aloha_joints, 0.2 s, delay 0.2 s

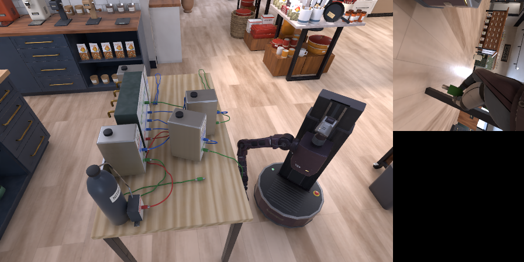R joints 16 61 -73 92 75 17 -92, 407 -241 276, 80 -13 -58, 12 99 -5, 0, tips 11 35 103, 14 43 104, 6 38 53, -8 36 47, -18 35 43. Torso joints 250. Base. Camera 1184 -33 1830, -55 -44 -71, -63 78 0
[0.273, 1.061, -1.270, 1.598, 1.307, 0.301, -1.608, 0.00, 0.011, 0.035, 0.103, 0.014, 0.043, 0.104, 0.006, 0.038, 0.053, -0.008, 0.036, 0.047, -0.018, 0.035, 0.043, 0.250, 0.000, 0.000, 0.000]

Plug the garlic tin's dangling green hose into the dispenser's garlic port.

[0.422, 1.012, -1.405, 1.444, 1.119, 0.336, -1.344, 0.00, 0.016, 0.061, 0.089, 0.019, 0.019, 0.089, 0.006, 0.038, 0.052, -0.008, 0.036, 0.047, -0.018, 0.034, 0.043, 0.250, 0.000, 0.000, 0.000]
